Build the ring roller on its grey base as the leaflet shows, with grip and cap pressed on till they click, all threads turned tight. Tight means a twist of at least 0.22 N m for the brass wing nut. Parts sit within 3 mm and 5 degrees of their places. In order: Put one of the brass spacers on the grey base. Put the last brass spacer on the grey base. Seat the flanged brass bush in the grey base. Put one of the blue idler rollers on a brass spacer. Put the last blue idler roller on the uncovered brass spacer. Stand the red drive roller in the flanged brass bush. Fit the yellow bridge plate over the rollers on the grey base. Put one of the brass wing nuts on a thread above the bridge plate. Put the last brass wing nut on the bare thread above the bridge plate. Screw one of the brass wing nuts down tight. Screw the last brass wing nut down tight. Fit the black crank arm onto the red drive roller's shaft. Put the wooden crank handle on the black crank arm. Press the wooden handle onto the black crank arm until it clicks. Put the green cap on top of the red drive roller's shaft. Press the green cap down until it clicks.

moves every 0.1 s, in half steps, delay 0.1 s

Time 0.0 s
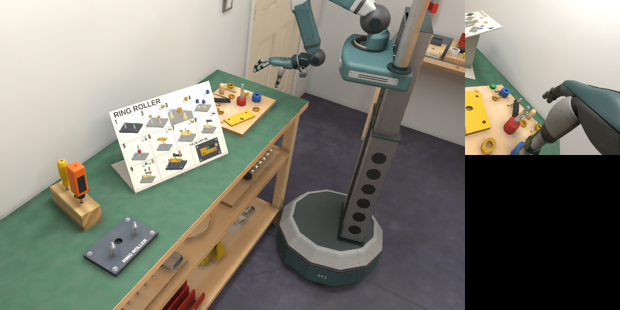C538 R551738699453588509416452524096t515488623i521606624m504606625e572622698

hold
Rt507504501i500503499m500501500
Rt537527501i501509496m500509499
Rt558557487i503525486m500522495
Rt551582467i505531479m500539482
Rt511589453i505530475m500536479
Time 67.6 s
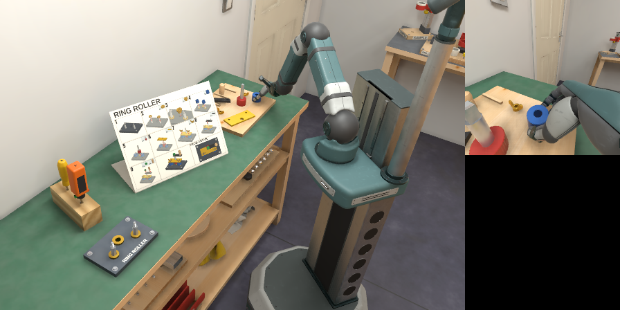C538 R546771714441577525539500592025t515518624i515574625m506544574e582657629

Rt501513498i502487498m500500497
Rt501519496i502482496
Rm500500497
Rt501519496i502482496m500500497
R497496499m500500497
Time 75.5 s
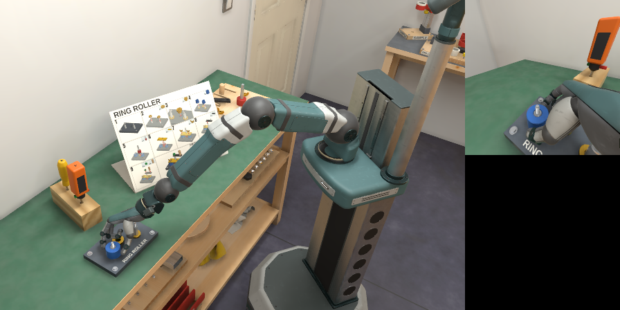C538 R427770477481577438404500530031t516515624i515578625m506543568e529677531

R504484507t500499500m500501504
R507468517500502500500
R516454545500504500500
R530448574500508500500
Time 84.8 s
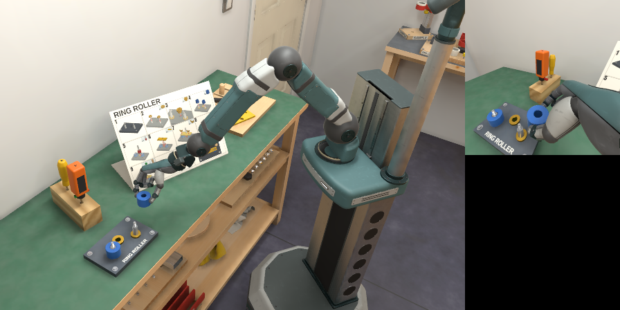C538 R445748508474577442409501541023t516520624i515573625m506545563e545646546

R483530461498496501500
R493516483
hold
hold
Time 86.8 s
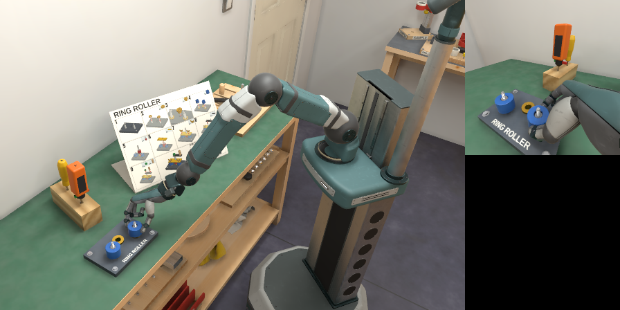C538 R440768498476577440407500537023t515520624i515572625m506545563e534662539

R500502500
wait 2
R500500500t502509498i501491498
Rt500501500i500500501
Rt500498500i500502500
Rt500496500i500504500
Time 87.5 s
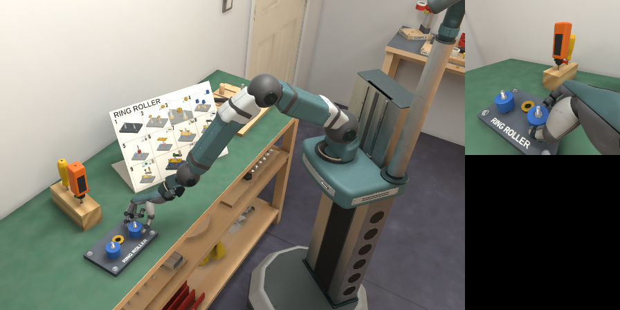C538 R440769498476577440407500537025t515519624i515574626m506545563e533663539

Rt500496500i500504499
hold
Ri500502500m500499504
Rm500498507
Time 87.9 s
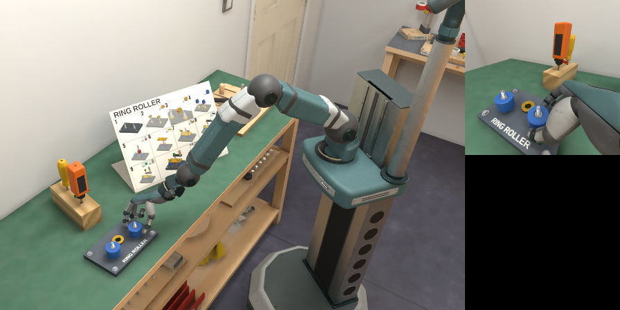C538 R440769498476577440407500537031t515515624i515578625m506545563e533663539

Rm500498508
Rm500500506
R500490500m500501504
R500476500m500501503
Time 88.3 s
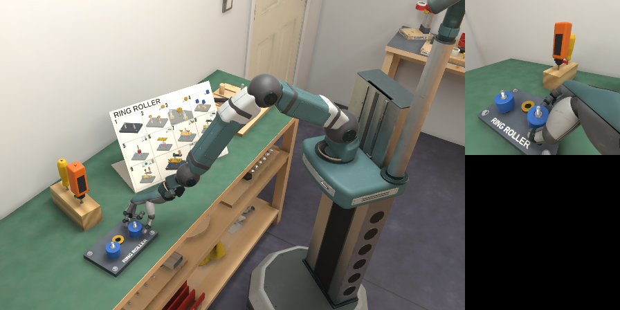C538 R440769498476577440407500537031t515515624i515579625m506543572e533663539

R513464506
R532458515
R543468518
R540492514
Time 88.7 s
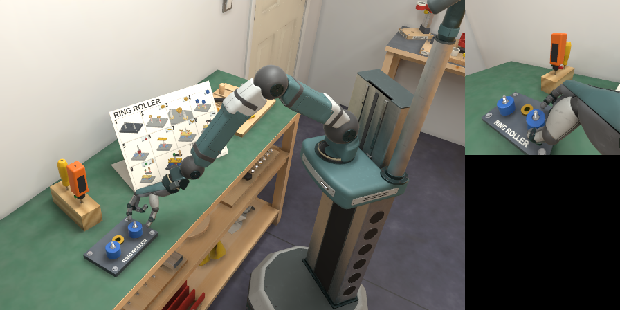C538 R444761500476577440407500537031t515515624i515579625m506544574e537657540

R526506509
R511506503
hold
hold
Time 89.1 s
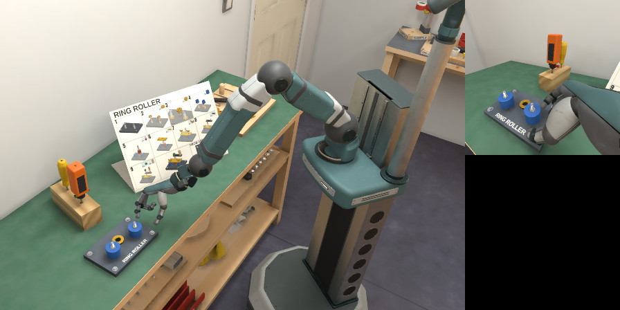C538 R449762502476577441407500537031t515515624i515579625m506544574e540653541

R500500500
Rt501499500i500502500m500500501
Rt500493501i501508501m499501512
Rt500484501i503518501m498513534
Rt500477499i505523499m498543547
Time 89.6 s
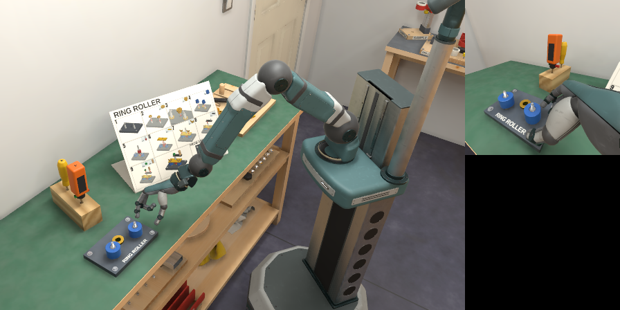C538 R449762502476577441407500537037t515511625i516584626m506543581e540653541

Rt501480498i505518498m499558538
Rm500549517
Rt500494499m500525502
Rm500510499
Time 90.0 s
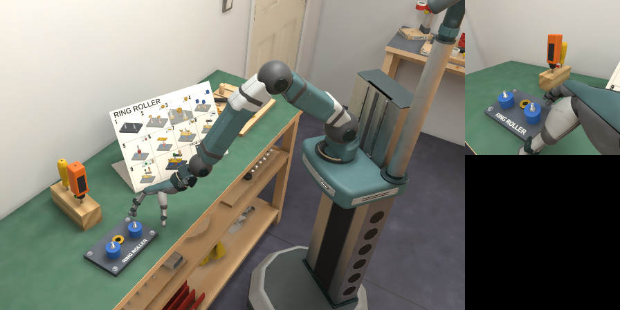C538 R449762502476577441407500537096t515489623i521604625m504600626e540653541

hold
hold
hold
hold
R507492515500502500500t500511502i500495501m500494500
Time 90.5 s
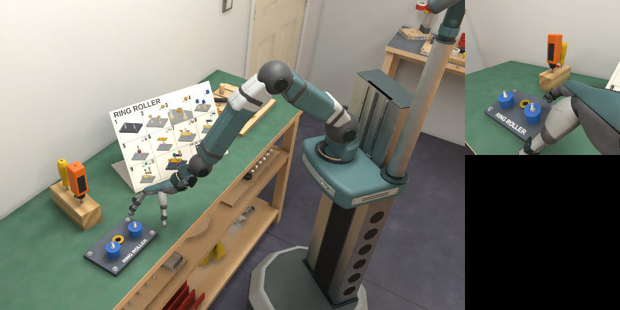C538 R449762502476577441407500537096t515488623i521604625m504606625e540653541

R515482533500504500500t500517502i500488501m500488500
R526470557500508500500t500515501i500490500m500488500
R536460574501510497500t500510500i500494499m500488500
R546450590501512497500t500509499i500493499m500488500
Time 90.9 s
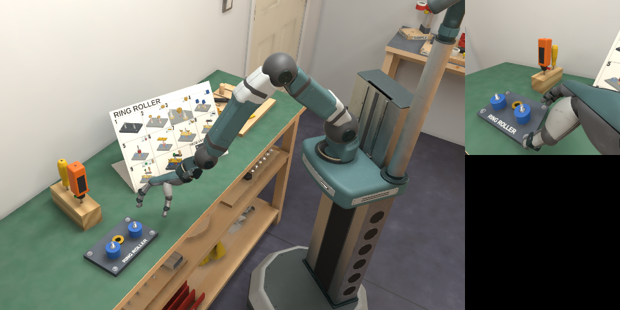C538 R453757511473577442409500542075t515503625i521592626m504595625e543648545

R553444601502514499500t500505500i500490500m500488500
R558442603502516499500t500505500i500489500m500495500
R558444603501518497500t500505500i500496500m500495500
R560446603503518497500t500504500i500497500
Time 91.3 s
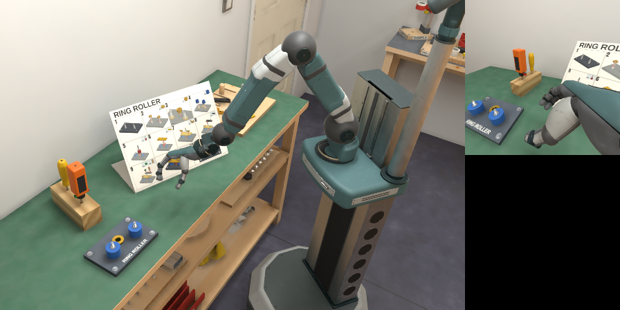C538 R465745532467578446414500552057t515510625i521582626m504583625e556635554

R561448605503518497500t500499500m500499500
R563450604503520497500t500504500i500494500m500498500
R563450606503522497500t500499500i500500499m500499500
R563454606503524497500t500508499i500496499m500497499
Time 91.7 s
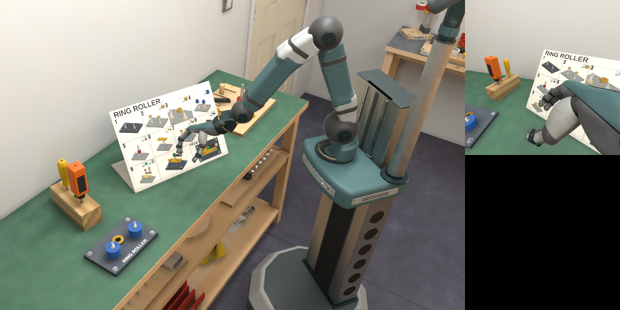C538 R478733554461579453423500564051t515513625i521578626m504581625e574626562

R564458608501526497500t500500499i500502500m500499500
R563462612503528495500t500499500
R562466615503528495500m500501500
R559472618503530495500m500501500
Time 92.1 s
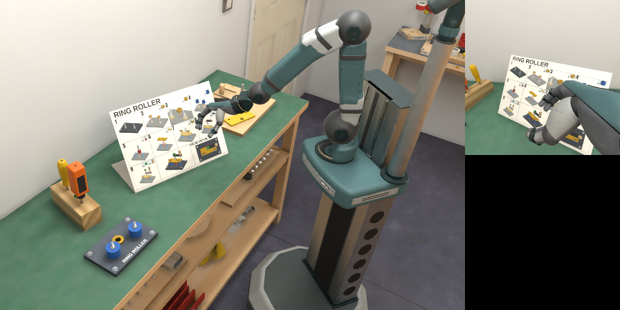C538 R491725577455580462436501577049t515515624i521579625m504579625e594621564

R557476620503532497500
R556486623503534497500
R557494625503534495500
R555502625503534495500
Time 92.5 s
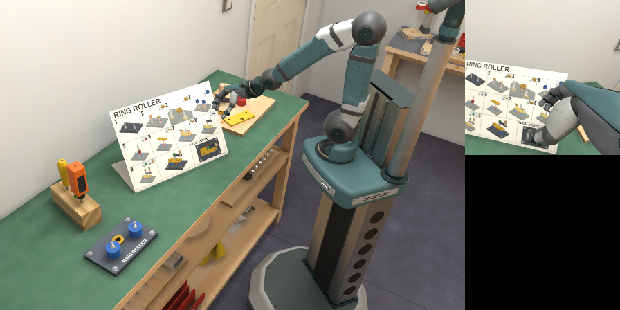C538 R503720602449582474456501590051t515513624i521579626m504580625e604621562

R553508626503532495500
R549518627501532496500
R546524630501530496500
R540528632503528495500
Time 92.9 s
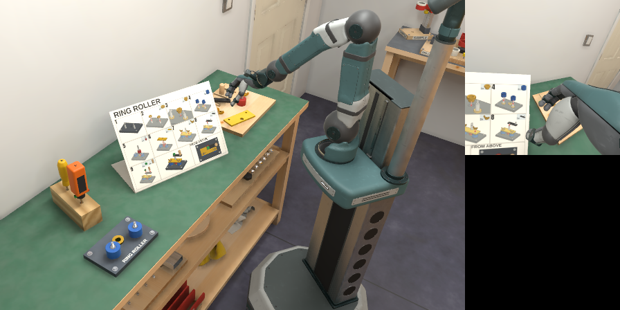C538 R513723628446583486478502598051t515513624i521579626m504580625e601621564

R538532631501526497500
R533534630501524497500
R531536631501522497500
R525540631501518497500
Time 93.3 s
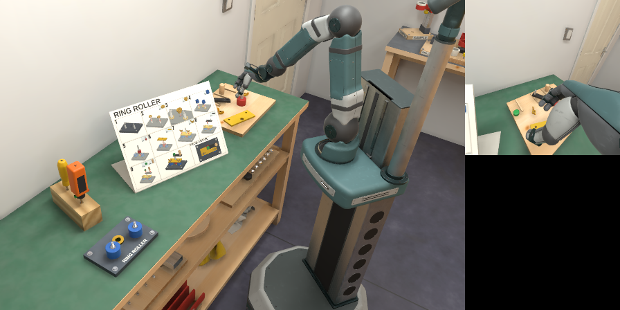C538 R519730655447585496496502600051t515513624i521579626m504580625e591623578

R520542630501516497500
R518544629501514497500
R519546626501514497500
R522556621501514497500
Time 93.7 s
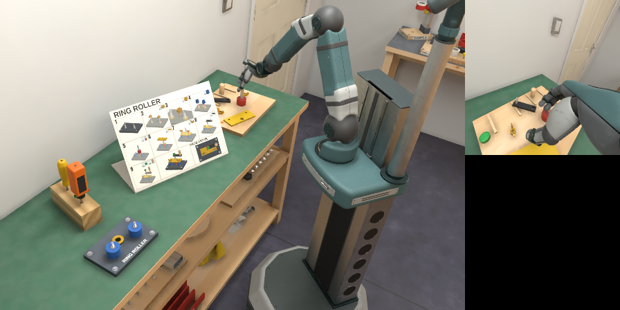C538 R523739682449586502508502600051t515513624i521579626m504580625e582630596

R523568610501512497500
R520582582501508497500
R514592550500506500500
R506606519i499505501
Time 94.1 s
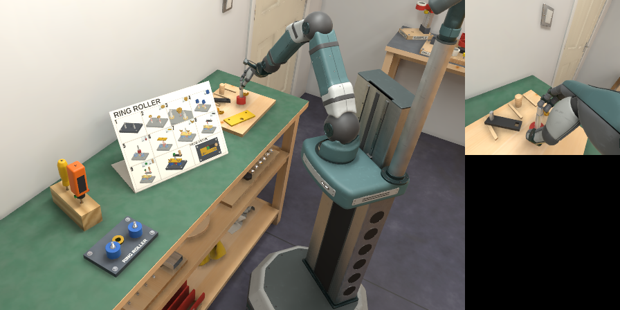C538 R527748702449585509515498599047t515513624i525574624m504577624e578642613

R496592514i497504501
R501528502i499501500
Ri499500500
hold
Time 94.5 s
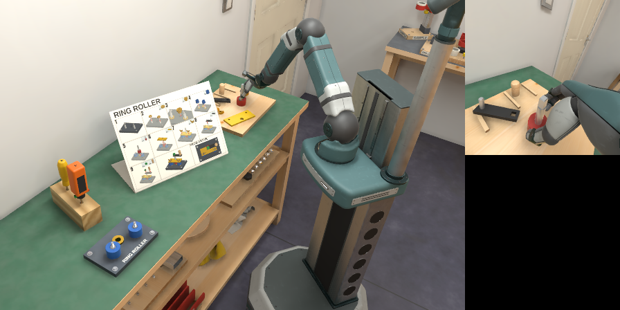C538 R527763703450586506516502599052t515513624i521580626m504580625e575651621

hold
R500500500
hold
hold
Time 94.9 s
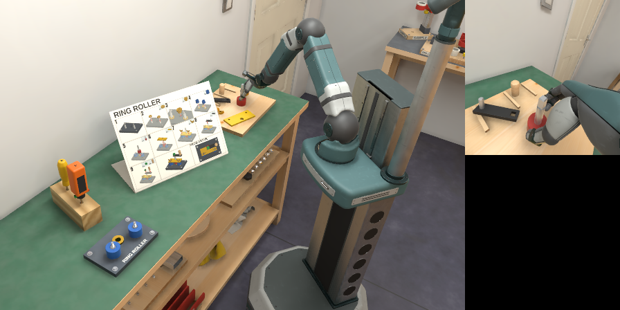C538 R527764703450586506516502599052t515513624i521580625m504580625e575651621

R500500500
hold
hold
hold
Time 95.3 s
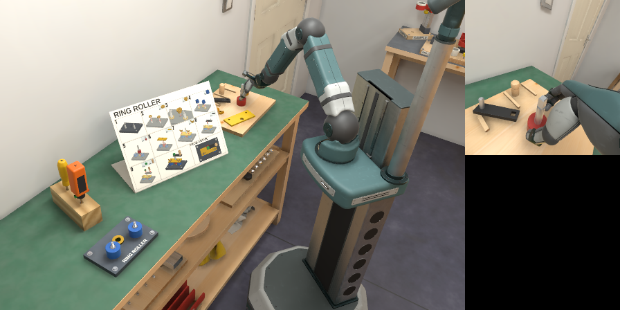C538 R527764703450586506516502599052t515513624i521580625m504580625e575651621

R501512502
R499524503t500505500i500495500m500495500
R499528503
R501526502t500505500i500495500m500495500
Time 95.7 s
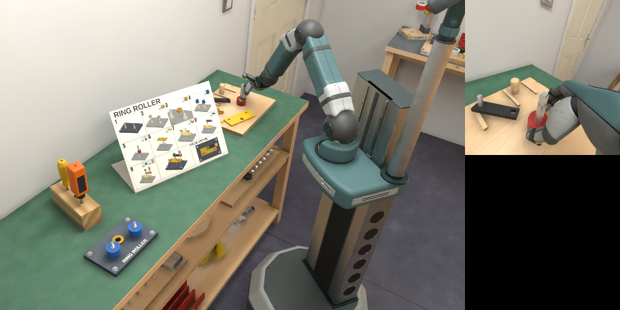C538 R527767704450586506516502599047t515515624i521578626m504578625e575652622

R502516499t500504500i500495500m500495500
Rt500499500i500495500m500495500
R500502500i500495500m500495500
Rt500504499i500498499m500499499
Rt501514498i500495499m500499499
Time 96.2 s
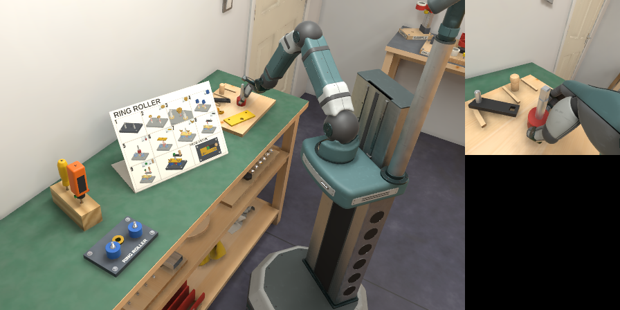C538 R527770704450586506516502599041t515516625i521572626m504572625e574655624

Rt501521496i500491498m500496499
Rt501521496i500489498m500494499
Rt501520496i499487497m500493498
Ri499487497m500492498
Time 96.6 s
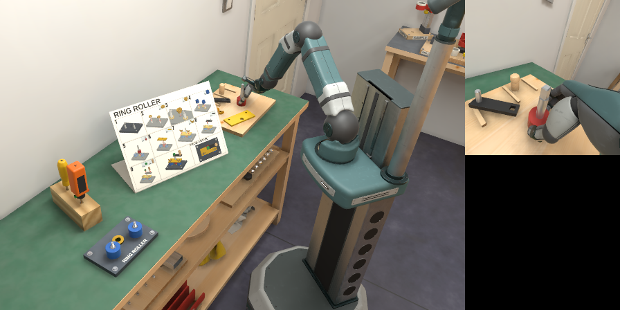C538 R527770704450586506516502599037t515520624i521572625m504573625e574655624

hold
Rm500493498
R499500503
hold
hold
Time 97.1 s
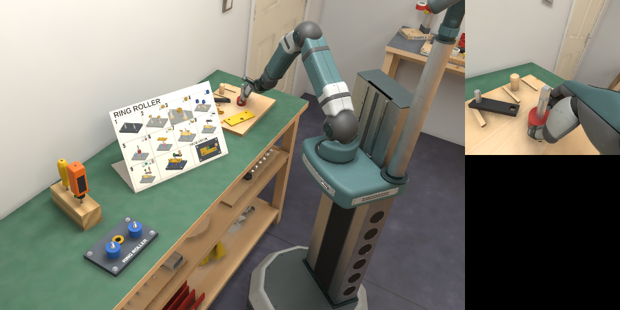C538 R527770704450586506516502599037t515519624i521571625m504572625e574655624

hold
R500498500
R500496500
R500490500
R500482500500500500500
R500476500
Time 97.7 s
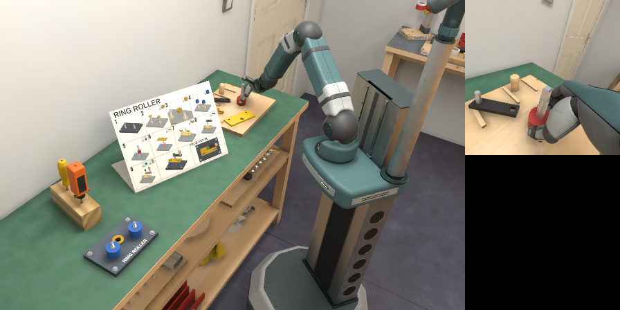C538 R527769704450586506516502599037t515519624i521571625m504572625e574655624

R500474500
R502472499
R501472497
R498472488500498500500
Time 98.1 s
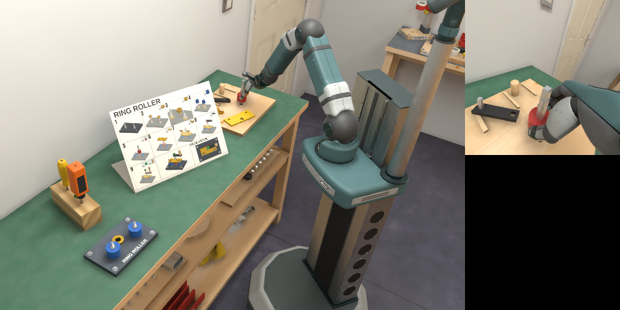C538 R527764704450586506516502599037t514519624i521571625m504572625e575652622

R494466475500496500500
R491458444500494500500
R487450412500490500500t503521495
R488444390500488500500
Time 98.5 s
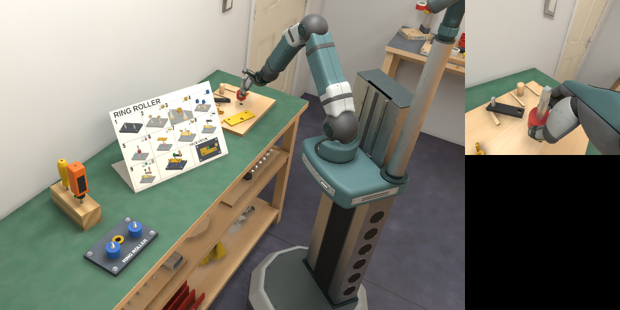C538 R526757695450587504513502599037t514519624i521571625m504572625e576645616

R488444378498486501500
R487446374498484501500
R485446373500482500500
R480448372498480501500
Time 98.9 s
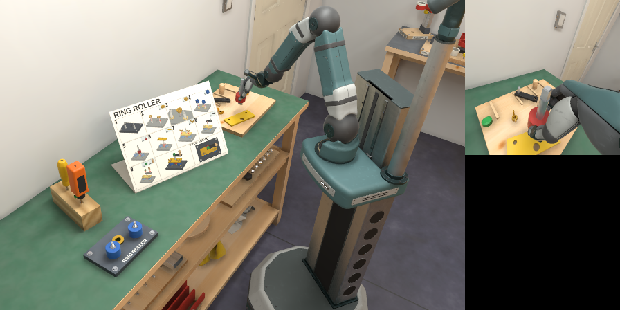C538 R523745670450587500502502600037t515519624i521571625m504572625e580632598

R476450371497478499500
R469454371497476499500
R463458371498472501500
R456462369498470501500
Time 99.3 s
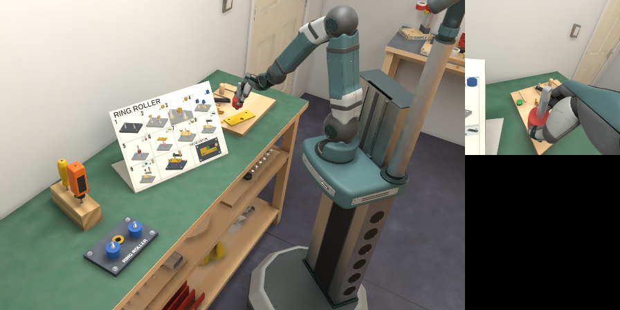C538 R519735642451587491486502599037t515519624i521571625m504572625e589624579

R450468371498468501500
R442476371498466501500
R435484374498464501500
R425490377498462501500
